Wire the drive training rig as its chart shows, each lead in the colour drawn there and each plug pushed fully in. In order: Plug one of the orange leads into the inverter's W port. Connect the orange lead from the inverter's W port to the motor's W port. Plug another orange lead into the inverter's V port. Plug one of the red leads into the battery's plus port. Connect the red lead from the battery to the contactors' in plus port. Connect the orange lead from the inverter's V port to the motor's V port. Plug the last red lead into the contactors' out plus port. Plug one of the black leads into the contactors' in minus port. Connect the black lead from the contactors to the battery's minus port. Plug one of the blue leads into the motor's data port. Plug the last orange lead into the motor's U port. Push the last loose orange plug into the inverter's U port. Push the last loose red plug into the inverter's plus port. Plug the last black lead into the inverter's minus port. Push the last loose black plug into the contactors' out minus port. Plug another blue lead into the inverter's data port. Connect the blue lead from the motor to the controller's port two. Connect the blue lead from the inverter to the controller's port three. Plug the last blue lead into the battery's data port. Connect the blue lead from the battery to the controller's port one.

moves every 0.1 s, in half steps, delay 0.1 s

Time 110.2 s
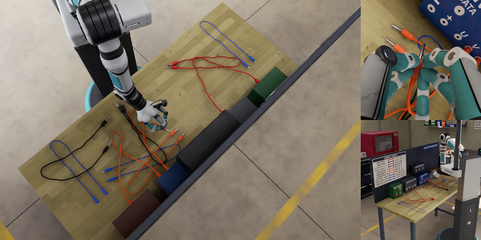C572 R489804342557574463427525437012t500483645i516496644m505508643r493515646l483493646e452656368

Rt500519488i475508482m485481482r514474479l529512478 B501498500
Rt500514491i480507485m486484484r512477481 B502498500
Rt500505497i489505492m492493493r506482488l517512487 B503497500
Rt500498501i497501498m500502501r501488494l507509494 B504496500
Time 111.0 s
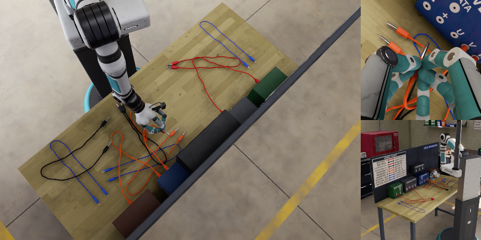C572 R487804339557574463427525437009t500485644i515496643m503506641r493515645l485492645e450656365

Rt500515490i479506486m488485487r512478483l524510483 B507493500
Rt500518488i476507482m485481482r514475479l528513478 B507493500
Rt500510494i485505490m489488489r510479484l522514483 B507493500
Rt500502500i494503497m496498498r505484491l511511492 B507493500
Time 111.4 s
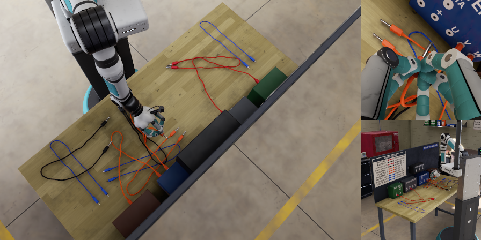C572 R486804335557574463427525437002t500490640i509497640m501504638r496513644l489490644e449656361

Rt500496503i503498502m507508507r496491497l503507497 B507493500
Rt500491504i510496505m511513510r492497501l496504501 B507494500
Rt500492504 B506494500
Ri505498503r495496500l499503500 B505495500
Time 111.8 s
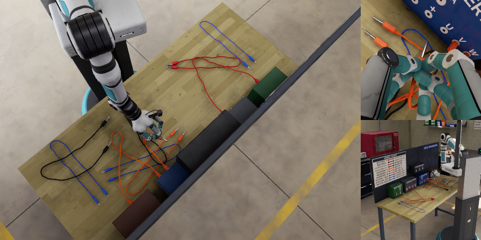C572 R484804331557574463427525437005t500487642i512497642m498502636r496515644l486493645e447656357

Rt500507497i491503495m497498498r505486492l512507492 B504496500
Rt500516491i479506486m488485487r512478484l524510483 B504497500
Rt500518488i476507482m485481482r514475479l528513478 B503497500
Rt500509494i485505490m488487488r510479485l522514483
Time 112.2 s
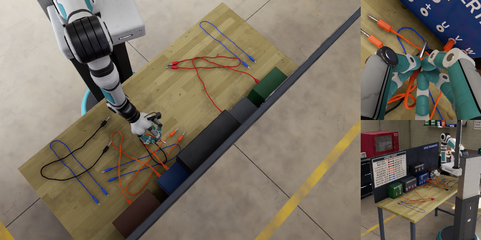C572 R483804329557574463427525437006t500490641i510497640m505508641r495512643l486490645e446656355

Rt500502499i494503497m494496496r504485491l512511491 B502498500
Rt500496503i503500502m499503502r499492497l503508497 B508492500
Rt500491504i509498504m503509505r495497500l497506500 B519482500
Rl497505501 B528472500
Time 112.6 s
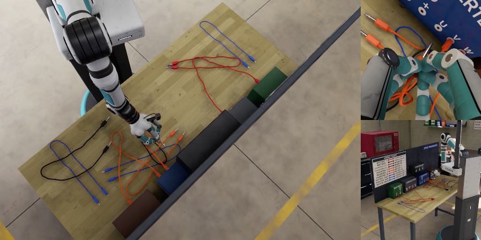C572 R482804327556574463426524437004t500490641i511497641m502505640r495514644l488491644e445656353

Rl499505500 B532468500
Rt500507496i490503494m493494495r506486491l513508492 B530471499
Rt500516491i478507486m486483486r513477483l524512483 B521480499
Rt500517489i476508483m485481482r515474478l526514479 B509491500
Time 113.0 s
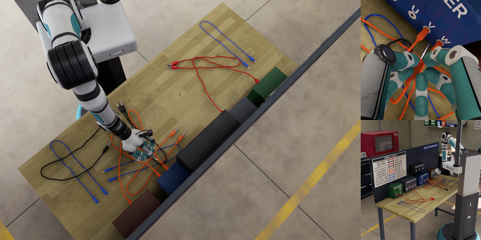C572 R474805309557574463426525437013t500484643i516496643m504511643r492514645l486491645e437656336

Rt500510494i486505491m491490490r512476482l518512485
R504496510t500503498i496500498m503501502r504483490l510509492
Rt500496502i505497504m508509509r496492498l502507498
Rt500492504i511495506m512514512r491498502l496505501
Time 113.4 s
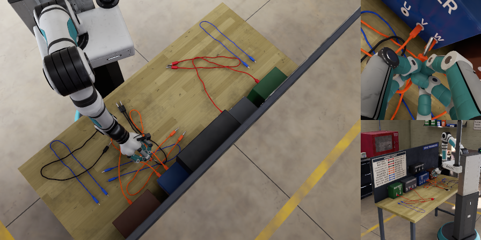C572 R474804308557574463427525437003t500490640i507500639m493500633r499512643l489492644e437656333

Ri509496505
Rt500499501i501499501m505508506r498491497l503504498
Rt500510494i486504491m493493494r509480487l516507489
Rt500518489i475508482m485482483r516473477l526511480
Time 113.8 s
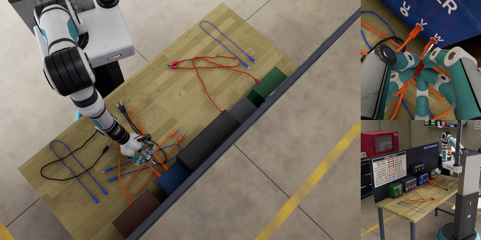C572 R474805307557574463426525437014t500483644i516496644m504510643r492516646l485493645e437657333

Ri480506485l522513482
Rt500507496i491503494m497496496r510478484l513510490
Rt500499500i500499501m505504504r500487494l505507496
Rt500493503i508496505m510510509r494494499l497505501
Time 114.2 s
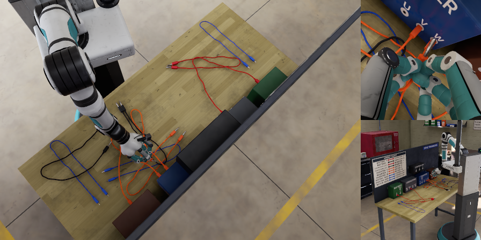C572 R474805307557574463426525437004t500490641i507500638m494502635r499514644l490493643e437656333

Rt500493504i509496506m510512510r493496501l495504503
Rt500495503i507497504l496503502
Rt500506497i492502495m498500500r505484491l510506494
Rt500516490i479506485m488487487r514475481l523509483
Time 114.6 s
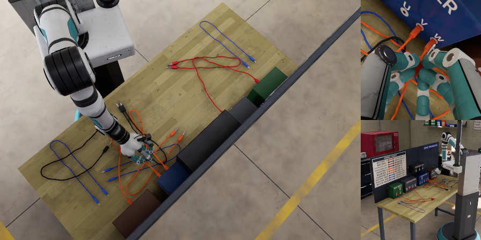C572 R474805307557574463426525437013t500483644i515496644m503509642r492516647l484494646e437656333

Rt500517489i477507482m486483483r516473477l526511479
Rt500509495i487505491m492492492r512476483l516511487
Rt500501500i497500499m502502503r502485492l508508494
R489494498t500509494i487503491m498494496r507476483l518512485
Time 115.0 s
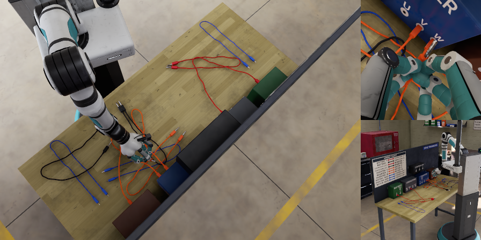C572 R474805307557574463426525437003t500490640i507500639m494502635r500514644l490493643e437656333

R479488495t500511493i484503488m497492494r509475481l521512483
R467494483498506498500m498492494
R459510468496512499500r508475481
R454526455496518499500m499492494
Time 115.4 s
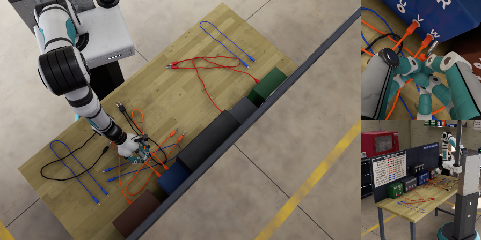C572 R470803305556573462425525438003t500491641i507500639m494501635r500514644l489493643e433656332

R453536445493520497500
R452544443493520497500
R454548442494522499500m500492495l522512483
R463548445494520499500
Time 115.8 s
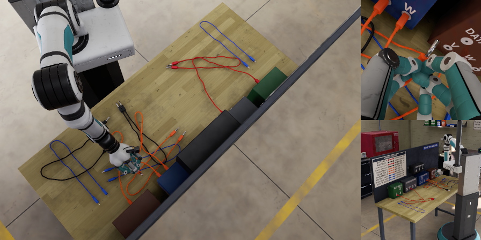C572 R460811293551571451418524448003t500491641i507500639m494501634r500513644l489492643e427665325

R474546451494516499500t500511493m501492495r508476481
R484542464496510501500
R494534477l522513482
R498520486
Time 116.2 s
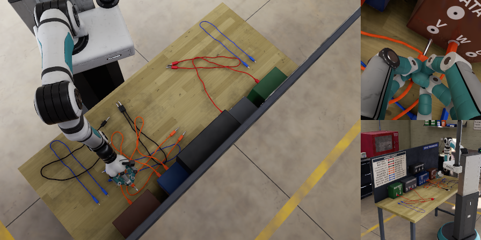C572 R454822282546568443413523457002t500491641i507500639m494501634r500513643l489492643e425677320

hold
hold
R498498502t500505497i491500495m505498502r503483489l515510489
Rt500499501i500498500m509505507r498490496l507507495
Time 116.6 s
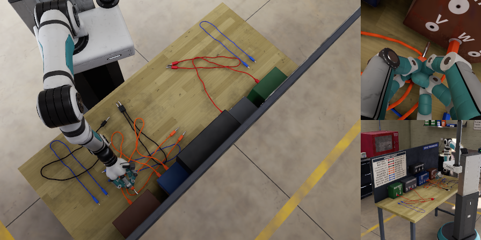C572 R454825280545568443412522457002t500491641i507500639m494500633r501512643l489492644e425680319

Rt500493504i508496505m514511511r493497501l498504501
R500498502r494498501
Rt500494504i507496506m512511512r495499503l496502503
Rt500500502i500499502m505506507r500496501l500501502
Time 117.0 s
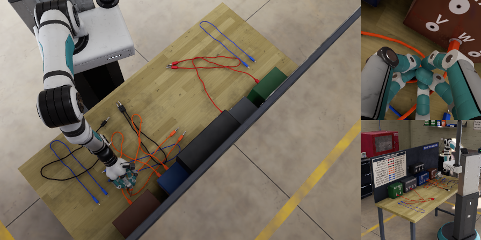C572 R454825280545568443412522457006t500485644i514497644m502504639r494513645l487495645e425680319

Rt500502501i497500501m501501503l502501501
Rt500504500i495501500m499499501l504501500
Rt500504500i496501500
Rt500506497i491503495m494492495r506491495l510503495
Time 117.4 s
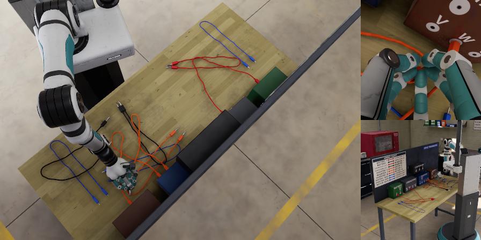C572 R454825280545568443412522457010t500486646i514496647m508510647r493510647l487496647e425680319

R498496500500502500500t500508495i488504491m491489491r509488491l514504491
R500488500500506500500t500500497i496501495m497496495r503496495l504501495
R500478502500512500500t500488501i511497500m506509500r493509500l489497500
R500472502500520500500t500481502i519495502m512517502r487517502l480495502
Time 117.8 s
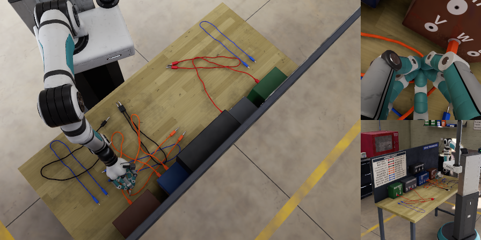C572 R454824280544569442411522459004t500489644i510496644m506507645r495507645l490496645e426679319

R500472500502526500500m511516502r489516502l482495502
R504476497502530500500t500491501i511496502
R504480497500532500500i505498501
R504486497500534502500
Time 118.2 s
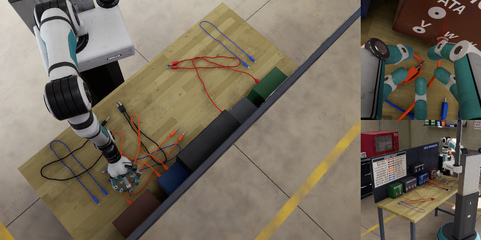C572 R454818279533569436406523477042t500470646i527491646m517523646r483523646l472491646e432673323

R502492498502536502500r499501500
R504498497502536500500
R504504499500534500500
R502512500500530500500
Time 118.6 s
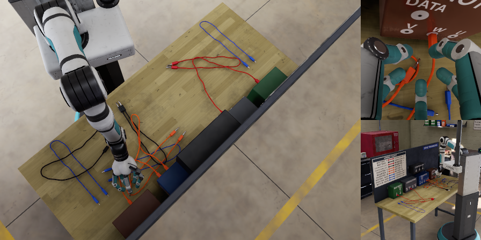C572 R455817278514570430403523503045t500469647i529490647m518525646r482525646l470491646e442671328

R500518500502526500500
R500520498502520500500
R498518500500514502500
R498510500
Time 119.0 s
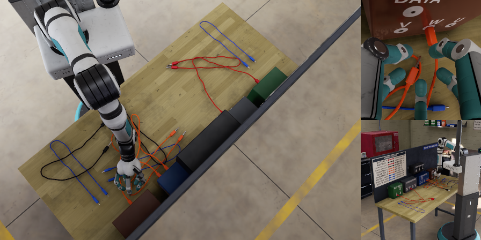C572 R455821278501571429405523522046t500469647i529490647m518525646r482525646l470491646e449675331

R498502500500502500500
hold
hold
hold
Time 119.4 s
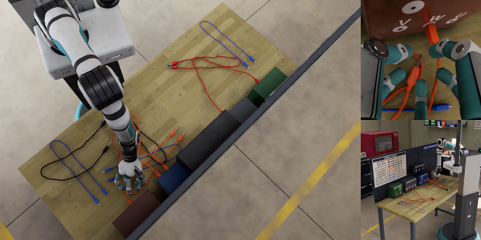C572 R455822278498571429406522525046t500469647i529490647m518525646r482525646l470491646e451676331

hold
R495500505500496500500t500504500i496501500m498498500r502497500l503501500
R493502507500492500500t500505500i495502500m497497500r503496500l504501500
R491504507500490500500t500505500i495502500l504501500
R493506507500490498500t500503500m498496500r502497500l504501500
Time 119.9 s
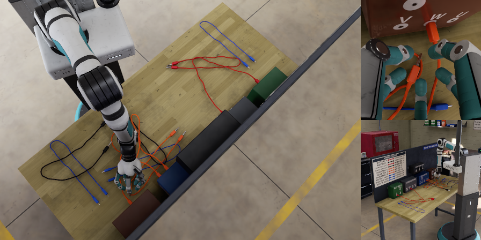C572 R455823279500571429405522522041t500472647i527491647m517524646r483523647l472491646e450677330

R493506507500490498500t500503499i495502498m498496499r503496498l505501498
R491504507500490500500t500510496i486504493m492489494r508489494l513504494
R491504507500490500500t500500501i500500501m499499500r500499500l501500500
R493504507500490500500t500503499i496501499m497497499r502497499l504501499
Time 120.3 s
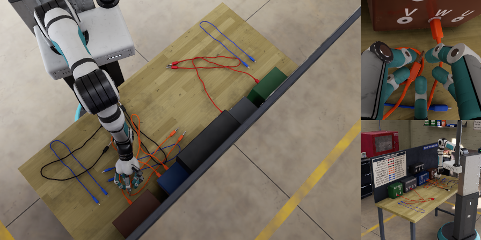C572 R454824280505571430404522515027t500478645i519494644m513518645r487517644l479493644e447678329

R494502503t500495502i507498503m503504503r497505503l495499503
Rl496499502
hold
hold
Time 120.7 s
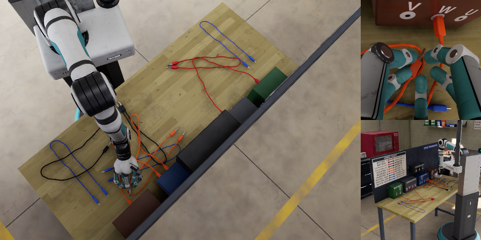C572 R453825281508571430403522511029t500477646i521493646m513518646r487518646l479493646e446679327

hold
hold
R496498501
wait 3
R496502499
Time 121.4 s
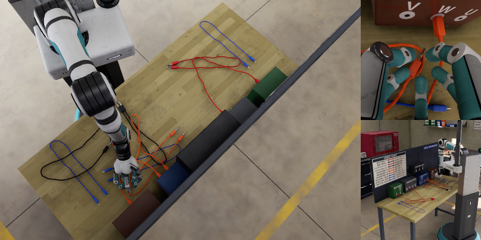C572 R453825281508571430403522511032t500476647i523493646m514519646r486520646l477492646e446679327

R493506497
R493512497
R496514499
R496516501
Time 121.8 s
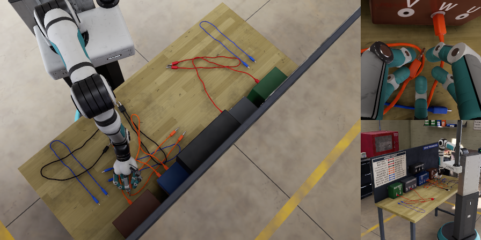C572 R452827280508571430403522511032t500476647i523493646m514519646r486520646l477492646e445680327

R496520503
R498518502
R498512500
R496506501
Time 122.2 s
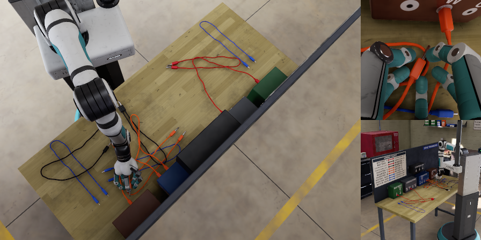C572 R452831280508571430403522511031t500476647i523493646m514519646r488520646l477492646e446685326

Rr497501502
Rt500502500i499500500m499500500r497500502
Rt500506500i496501500m497497500r499498502
Rt500509500i492502500m495494500r501495501
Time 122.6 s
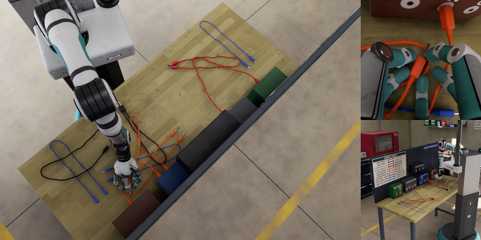C572 R452832280508571430403522511029t500477647i523493646m514519646r489518645l477491646e446685326

Rt500510500i490503500m494492500r503493501
Rt500505500i490503500m497496500r501496501
Rt500505500i495502500m497496500r502495500
Rt500502499i499501499m499499499r500497499l500502500
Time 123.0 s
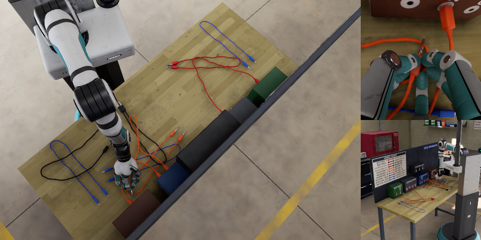C572 R452832280508571430403522511014t500486647i513496647m509512647r492514647l478491646e446685326

Rt500507496i492503494m494492495r505490494l509505496
Rt500515491i481506487m488483487r512481486l520509489
Rt500521486i473508479m483476479r517474478l529512481
Rt500518488i476508482m486480482r514476480l526511483
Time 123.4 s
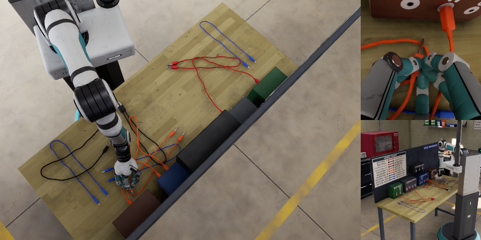C572 R452832280508571430403522511004t500491645i509497644m505507644r495512645l481491645e446685326

Rt500519487i474508479m485479480r515473477l526512481
hold
hold
R497496505498496500500
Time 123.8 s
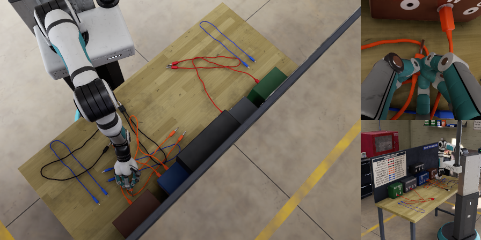C572 R452832280509571430403522511003t500492644i508497644m504506643r496513645l483492645e446685326

R497490507498492500500
R495484507496488499500
R495480507496484499500t500516489i477507483m487482484r512475481l522511485
R497478505494480499500t500512492i482506488m490487489r509480486l516509489
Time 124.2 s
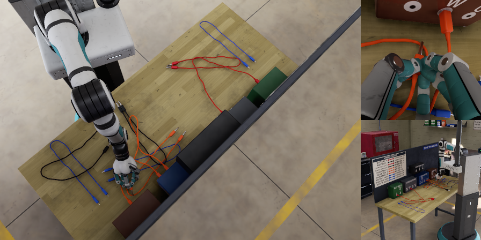C572 R452829281514569429403523503002t500493644i509497644m504506643r497513645l484491644e444685325

R497476505491474497500
R496476503489470496500m490486488
R498478500489468496500t500513491i480506486m489485487r510478484l517510488
R499486496489470496500t500515490i477507483m487483484r512476482l520511486
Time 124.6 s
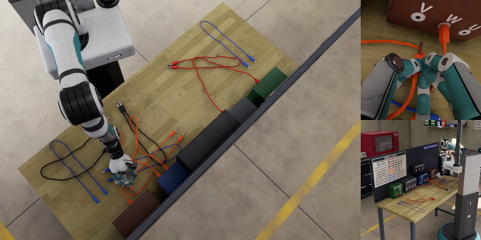C572 R452824281529564429405524482003t500493644i509497644m505506644r496513646l484491644e437683322

R499492496491474493500t500517488i475508480m486481481r513474479l522512483
R501500496493480495500t500516489i477507482m487482483r513475480l521512485
R503506493495486497500t500511492i482506487m490486488r509480485l515510489
R502504498498492498500r509480486l515510490
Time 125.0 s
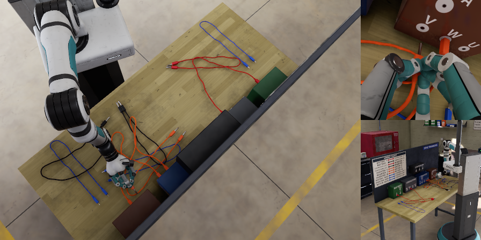C572 R453823280544558431410525464002t500493644i509497644m504506643r496513645l485491644e428685319

hold
hold
hold
R502500498495498493500
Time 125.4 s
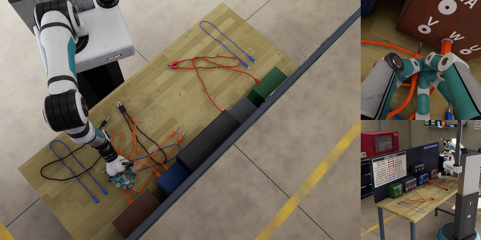C572 R454824280546557432411525462003t500493644i509497644m504506643r496513646l485490644e426686318

R505502495488496486500
R507502495483496484500
R507500493484496486500
R507500493491496491500
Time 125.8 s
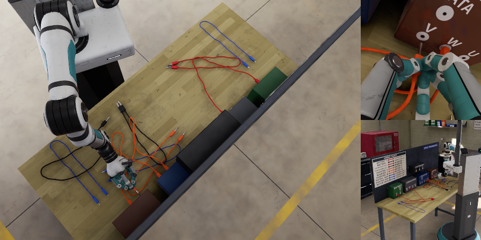C572 R456824279552547428415529457003t500493644i509497644m504506643r496513646l485490644e425692317

R507498493
R507498493500500498500
R505498493
R505500495
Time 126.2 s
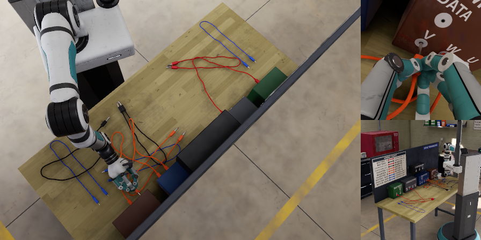C572 R457824277554543428416531455003t500493644i509497644m504506643r496513646l485490644e424695316

R503498495
R502498498
hold
hold
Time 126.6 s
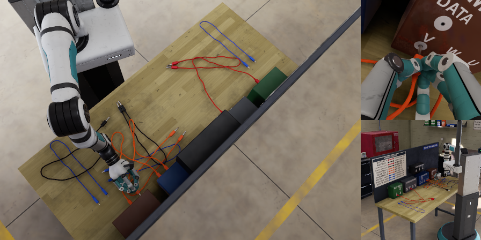C572 R458824276554543428416531455003t500493644i509497644m504506643r496513646l485490644e425695317

hold
R504498497
R509498491
R512498488
R514498484t500512492i480506486m489485487r511478484l516511488
